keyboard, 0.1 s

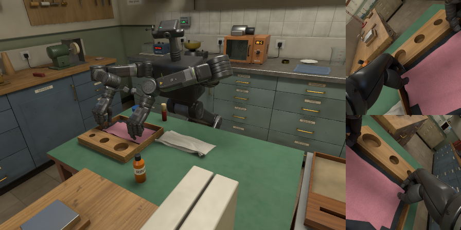R -352 511 943, 0 100 1, -46 1 -89, 7, tips 15 31 125, 16 62 126, 6 43 74, -10 40 66, -21 39 59. L -184 511 834, 1 100 1, 63 -1 78, 6, tips 15 -31 125, 15 -63 125, 6 -43 74, -10 -40 66, -22 -40 59. Base. Camera 556, -2 45 90, 100 5 0

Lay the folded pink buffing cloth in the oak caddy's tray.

R> d8 w6 q1 L> d2 w6 e2
